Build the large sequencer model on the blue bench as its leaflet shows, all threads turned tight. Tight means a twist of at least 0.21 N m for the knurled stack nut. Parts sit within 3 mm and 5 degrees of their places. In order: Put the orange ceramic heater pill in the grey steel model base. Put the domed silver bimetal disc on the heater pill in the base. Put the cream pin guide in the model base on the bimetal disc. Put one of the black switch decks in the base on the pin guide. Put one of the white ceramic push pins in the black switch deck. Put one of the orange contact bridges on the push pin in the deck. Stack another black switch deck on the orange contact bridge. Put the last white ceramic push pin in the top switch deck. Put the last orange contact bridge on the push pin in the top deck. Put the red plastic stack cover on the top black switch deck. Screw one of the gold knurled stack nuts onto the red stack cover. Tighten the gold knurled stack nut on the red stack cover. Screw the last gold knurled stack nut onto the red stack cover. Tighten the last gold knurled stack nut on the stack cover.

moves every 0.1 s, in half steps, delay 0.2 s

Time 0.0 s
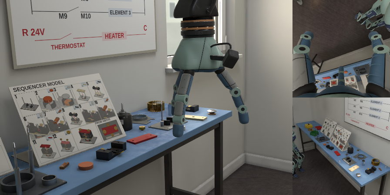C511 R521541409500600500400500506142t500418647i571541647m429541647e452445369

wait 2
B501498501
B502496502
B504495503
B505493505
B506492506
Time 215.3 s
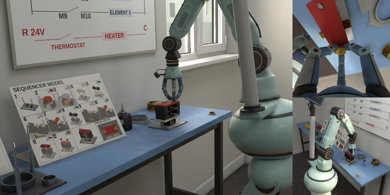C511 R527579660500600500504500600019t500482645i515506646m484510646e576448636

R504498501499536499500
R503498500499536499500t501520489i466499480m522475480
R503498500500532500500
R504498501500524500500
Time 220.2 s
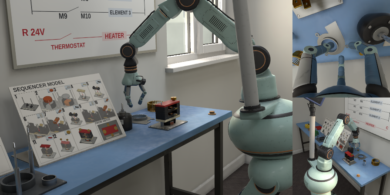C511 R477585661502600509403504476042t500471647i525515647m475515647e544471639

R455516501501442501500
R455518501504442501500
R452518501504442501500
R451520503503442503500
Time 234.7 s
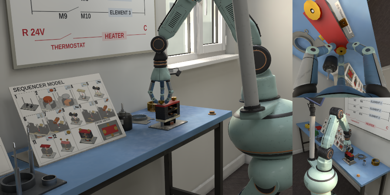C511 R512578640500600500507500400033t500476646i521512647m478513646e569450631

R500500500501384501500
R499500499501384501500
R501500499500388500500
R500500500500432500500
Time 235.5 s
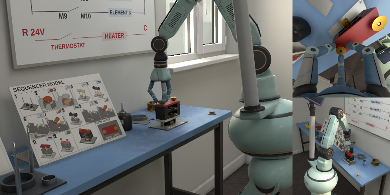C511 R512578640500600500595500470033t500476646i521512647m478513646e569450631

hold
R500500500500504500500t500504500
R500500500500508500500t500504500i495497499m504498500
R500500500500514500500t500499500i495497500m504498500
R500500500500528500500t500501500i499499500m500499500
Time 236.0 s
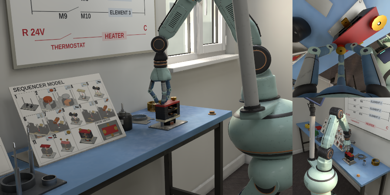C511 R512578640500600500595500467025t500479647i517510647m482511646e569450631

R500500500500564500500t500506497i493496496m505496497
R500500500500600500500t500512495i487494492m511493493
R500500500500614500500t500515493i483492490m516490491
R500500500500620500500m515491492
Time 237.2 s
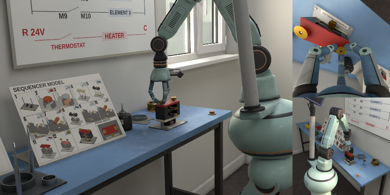C511 R512579640500600500421500439021t500481646i516509646m484510646e569450631

R500500500500620500500
R500500500500620500500
R501498501500620500500
R501500501500618500500
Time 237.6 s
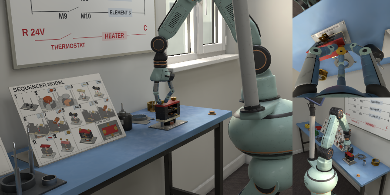C511 R512579640500600500403500523021t500481646i516509646m484510646e569450631

R500500500499618501500
R501498499499620501500
R500500500500620500500
R500500500500618500500
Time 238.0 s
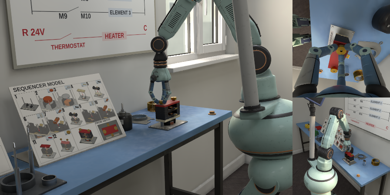C511 R512579640500600500457500590021t500481646i516509646m484510646e569450631

R500498500500620500500
R500500500500620500500
R500500500500618500500i482492491m513490493
R501500499500618500500
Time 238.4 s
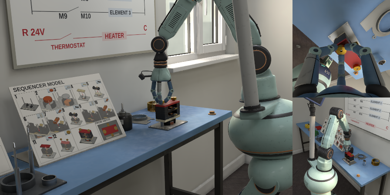C511 R512579640500600500544500590021t500481646i516509646m484510646e569450631

R500500500500618500500
R500500500500612500500
R501500499500568500500
R501500499500526500500i484491491m515492492
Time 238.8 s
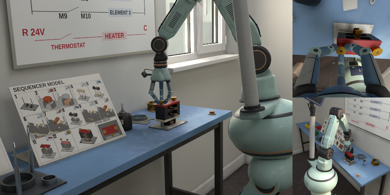C511 R512579640500600500597500524021t500481646i515509646m483509646e569450631

hold
hold
R500500500500494500500t500509496i487493494m511494495
R500500500500486500500t500503499i495498498m504498498
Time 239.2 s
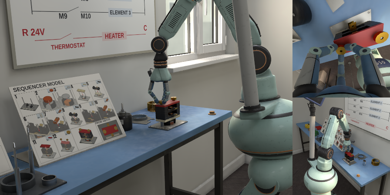C511 R512579640500600500600500503021t500481646i516509646m483509646e569450631

R500500500500474500500t500499500i501500500m499501500
R500500500500460500500t500497500i503501500m498502500
R500500500500430500500t500496500i504502500m497502500
R500500500500400500500
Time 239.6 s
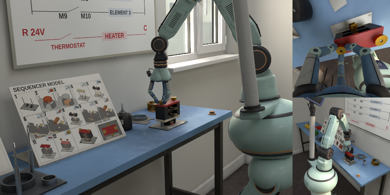C511 R512579640500600500599500517024t500479647i517510647m482510646e569450631

R500500500500386500500t500499500m499501500
R500500500500384500500t500499500i502501500
R500500500500384500500m499501500
R500500500500384500500
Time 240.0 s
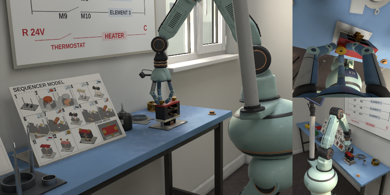C511 R512579640500600500551500586031t500476646i520512647m480512646e569450631

R500500500500384500500
R500500500500380500500
R500500500500384500500
R500500500500384500500
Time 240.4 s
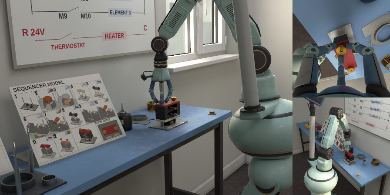C511 R512579640500600500476500597033t500476646i521512647m479512646e569450631

R500500500500382500500
R500500500500382500500
R500500500500384500500
R500500500500382500500
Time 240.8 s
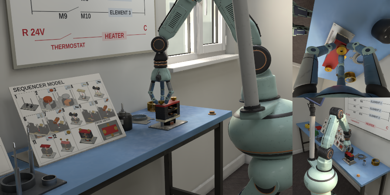C511 R512579640500600500410500544033t500476646i521512647m479512646e569450631

R500500500500384500500
R500500500500384500500
R500500500501384499500
R500500500503382500500
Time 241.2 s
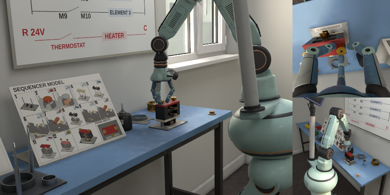C511 R512579640500600499414500449033t500476646i521512647m479512646e569450631

R500500500500382500500
R500500500500384500500
R500500500500384500500
R500500500500384500500
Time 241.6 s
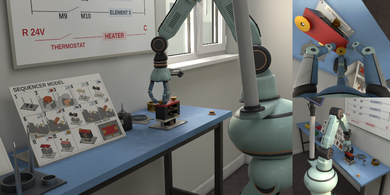C511 R512579640500600500475500403033t500476646i521512647m479512646e569450631

R500500500500384500500
R500500500500382500500
R500500500500382500500
R500500500500394500500
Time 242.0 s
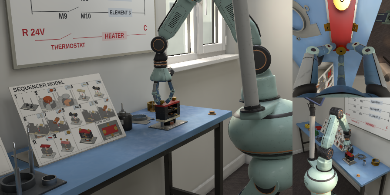C511 R512579640500600500559500419033t500476646i521512647m479512646e569450631

R500500500500432500500
R500500500500476500500
hold
hold
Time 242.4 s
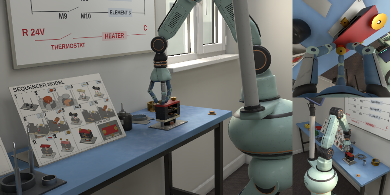C511 R512579640500600500595500469033t500476646i521512647m479512646e569450631

R500500500500502500500t500505500i495497500m504498500
R500500500500504500500
R500500500501504501500t500505500i495497500
R500500500501506501500t500501500i495497500m504498500
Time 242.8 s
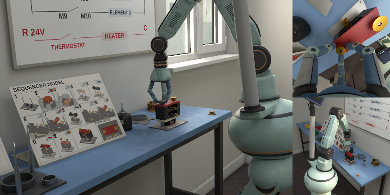C511 R512579640500600500595500469028t500478647i519511647m480511646e569450631

R500498500500514500500i500500499
R500500500500528500500t500501500i498499499m499500500
R500500500500564500500t500507497i491495496m505496497
R500500500500600500500t500511496i486492494m510493495
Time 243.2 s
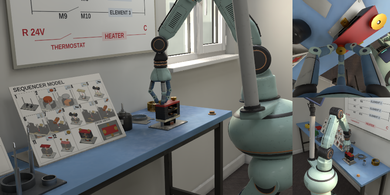C511 R512578640500600500592500461025t500479647i518510647m483510647e569450631

R500500500500616500500t500509496i489494495m509493495
R500500500500618500500t500510496i489493494m511492494
R500500500499618501500t500511495i487492493m512491493
R500500500499618501500t500512494i486491492m513490492
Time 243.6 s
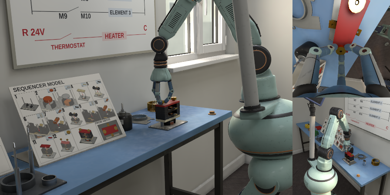C511 R512579640500600500542500409021t500481647i515509647m483510646e569450631

R499500501500618500500t500513494i484490491m515489492
R499500501500620500500
R500498500500620500500
R501498501500620500500
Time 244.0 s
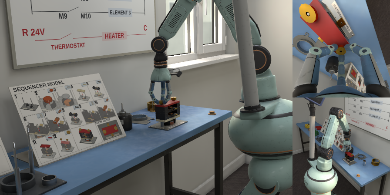C511 R512579640500600500456500410021t500481646i515509646m484510646e569450631

R501500501500620500500
R501500501499618501500
R501500501499620501500
R501500501499618499500
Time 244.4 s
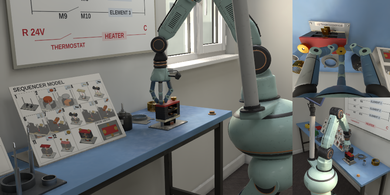C511 R512579640500600500402500479021t500481646i515509646m484510646e569450631

R501500501499618499500
R503500500500620500500m514488491
R503500500500620500500
R503500500500618500500
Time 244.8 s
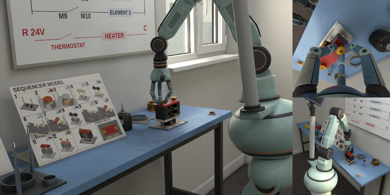C511 R512579640500600500422500563021t500481646i515509646m484510646e569450631

R503500500500618500500
R503500500500618500500
R501500499500620500500
R501500499500620500500
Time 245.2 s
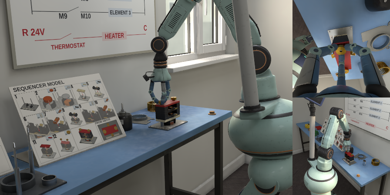C511 R512579640500600500500500600021t500481646i515509646m484510646e569450631

R501500499500618500500
R501500499500620500500m513487491
R501500499500620500500
R501500499500612500500
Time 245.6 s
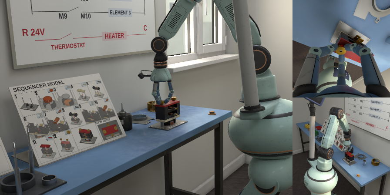C511 R512579640500600500585500553021t500481646i515509646m484510646e569450631

R500500497500568500500
R499500499
R499500499500504500500
hold
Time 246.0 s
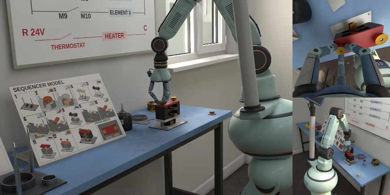C511 R512579640500600500600500503021t500481646i515509646m484509646e569450631

hold
R499500499500494500500t500510496i489493494m510491494
R499500499500486500500t500503498i496497498m504497498
R499500499500474500500t500499500i501500500m499501500
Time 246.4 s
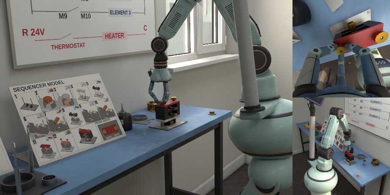C511 R512579640500600500600500502021t500481646i515509646m484509646e569450631

R499500499500458500500t500497500i503501500m498502500
R500500500500428500500t500496500i504502500m496502500
R500500500500398500500
R500500500500384500500m498501500
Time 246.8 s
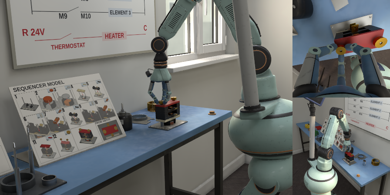C511 R512579640500600500596500528026t500478647i517511647m482511646e569450631

R500500500500384500500i502501500
R500500500500384500500m499501500
R500500500500382500500
R500500500500382500500i501500500
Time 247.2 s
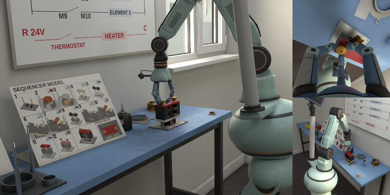C511 R512579640500600500542500591031t500476646i520512647m480512646e569450631

R500500500500382500500
R500500500500384500500
R500500500500384500500
R500500500501384499500t500499500
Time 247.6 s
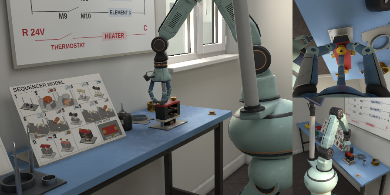C511 R512579640499600500456500590033t500476646i521512647m479512646e569450631

R500500500501382499500
R500500500500384500500
R500500500500384500500
R500500500500382500500
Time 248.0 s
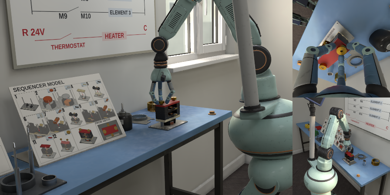C511 R512579640500600500403500523033t500475646i521512647m479513646e569450631

R500500500501384499500
R500500500501384499500
R500500500500384500500
R500500500500384500500
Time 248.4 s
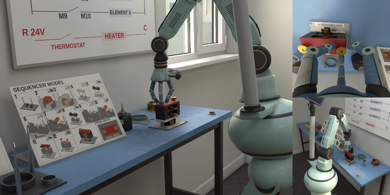C511 R512579640500600500421500439033t500475646i521512647m479513646e569450631

R500500500500384500500
R500500500500382500500
R500500500500380500500
R500500500500382500500
